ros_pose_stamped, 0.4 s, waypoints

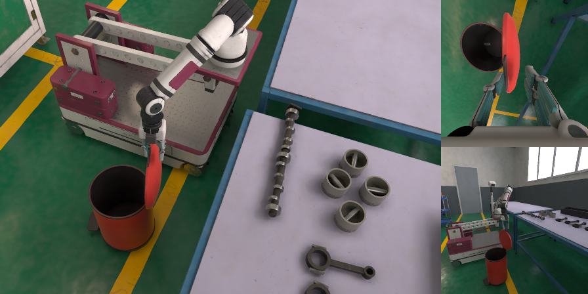R 304 -579 628, 3 -7 -100, 95 30 1, 40. Camera 698 -1299 1807, -13 57 -81, 94 34 9
pose: {position: {x: 0.3039, y: -0.5791, z: 0.6280}, orientation: {x: 0.590, y: 0.807, z: -0.018, w: 0.034}}
gripper: {position: 0.0401}

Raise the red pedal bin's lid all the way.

pose: {position: {x: 0.3214, y: -0.5776, z: 0.6245}, orientation: {x: 0.591, y: 0.806, z: -0.022, w: -0.017}}
